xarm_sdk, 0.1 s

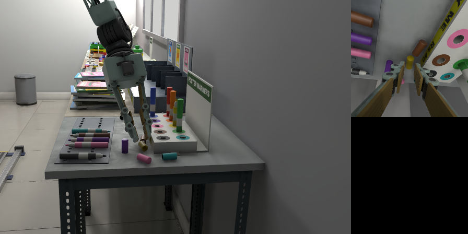R 915 -364 49, 22 -54 -81, 97 19 13, 26. Base. Camera 823 -1379 388, 18 94 -27, 98 -18 4
arm.set_servo_cartesian([914.6, -364.3, 48.8, 170.7, 34.7, 95.9])
arm.set_gripper_position(124)
base.move(0.0, 0.0, 0.0)

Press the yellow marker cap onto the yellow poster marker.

arm.set_servo_cartesian([915.0, -363.8, 37.6, 170.7, 34.7, 96.1])
base.move(0.0, -0.1, 0.0)
